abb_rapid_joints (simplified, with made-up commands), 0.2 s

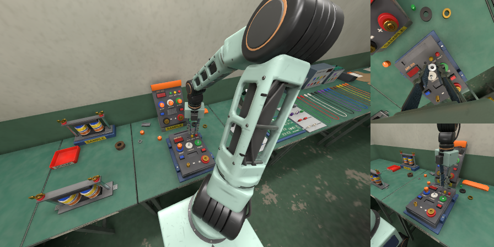R joints 53 23 43 120 -22 45 -153, 416 -113 133, 0 0 -100, -40 -92 0, 23. Torso joints 324. Base. Camera -5 105 682, 64 -26 -72, -37 -93 0
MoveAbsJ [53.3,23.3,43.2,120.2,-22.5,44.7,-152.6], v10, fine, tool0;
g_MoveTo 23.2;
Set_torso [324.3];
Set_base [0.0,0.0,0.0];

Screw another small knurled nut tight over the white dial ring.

MoveAbsJ [56.3,19.7,47.6,125.6,-20.7,43.3,-160.0], v200, fine, tool0;
g_MoveTo 9.9;
Set_base [-0.2,0.1,0.0];
